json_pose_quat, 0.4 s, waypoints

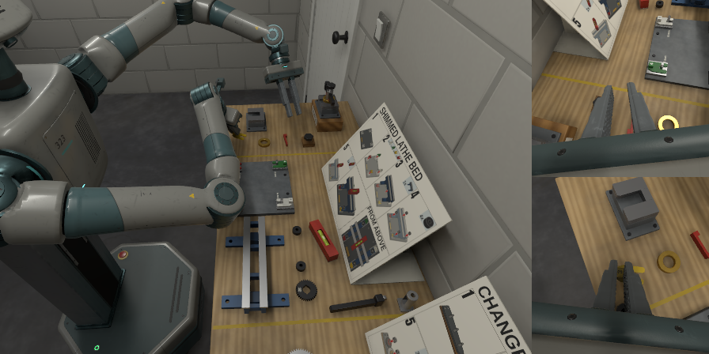R 490 318 60, 26 48 -84, 88 -48 0, 11. L 700 297 141, 23 -65 -73, -94 -34 1, 23. Base. Camera 545 -615 769, 4 70 -72, 100 -6 0
{"right": {"position": [0.490, 0.318, 0.060], "rotation": [0.145, -0.825, -0.487, -0.245], "gripper": 0.011}, "left": {"position": [0.700, 0.297, 0.141], "rotation": [0.216, 0.760, -0.535, 0.300], "gripper": 0.023}, "base": [0.000, 0.000, 0.000]}

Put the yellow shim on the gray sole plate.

{"right": {"position": [0.467, 0.164, 0.102], "rotation": [0.175, -0.759, -0.586, -0.224], "gripper": 0.000}, "left": {"position": [0.700, 0.296, 0.141]}}
